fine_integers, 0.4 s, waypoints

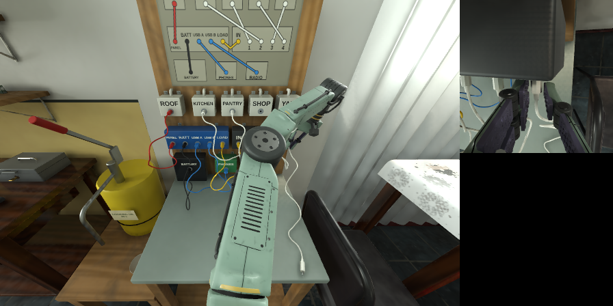R 834 -264 244, 20 29 -94, 0 -96 -29, 19. Base. Head 0 33. Camera 246 0 578, 84 0 -54, 0 -100 0
83415,-26362,24395,-28294,389,-2812,1863,0,0,0,0,5700

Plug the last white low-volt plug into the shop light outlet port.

83086,-26507,25111,-28258,450,-2833,2266,-75,3,-4,12,5700
